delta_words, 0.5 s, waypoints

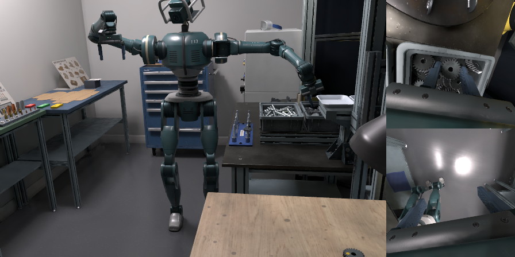R -437 183 1879, 0 100 0, -100 0 6, 110. L 646 461 1811, 39 91 12, 91 -37 -19, 41. Base. Camera 1410, -1 30 95, 100 4 0

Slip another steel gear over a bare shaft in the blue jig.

R right 0 L left 85 up 67 near 20 tipaway 17 ccw 3 tipleft 13 close 10 B500500500
